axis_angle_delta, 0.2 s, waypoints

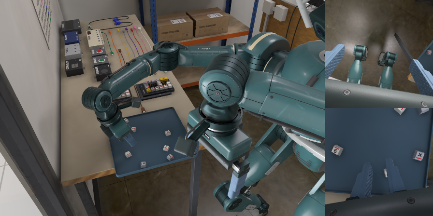R 519 -294 856, -35 1 -94, 0 100 1, 23. L 480 41 1047, 0 0 -100, 0 -100 0, 110. Base. Camera 714 264 1465, -38 -67 -64, -85 53 -4

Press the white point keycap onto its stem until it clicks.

right position: 1.5 1.4 -1.5; rotation: 0.33 -0.83 0.44 0.4
left position: -0.1 0.0 0.1
base: -0.1 0.0 0.0
